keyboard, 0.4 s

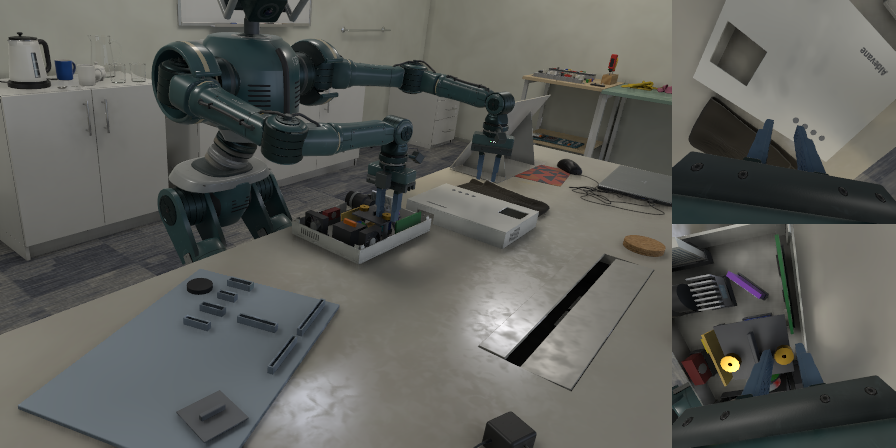R 163 496 1238, 1 100 0, 78 -1 -62, 32. L 468 461 1493, 0 100 0, -95 0 30, 30. Base. Camera 578, 3 40 92, 100 -7 0

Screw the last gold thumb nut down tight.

R> q47
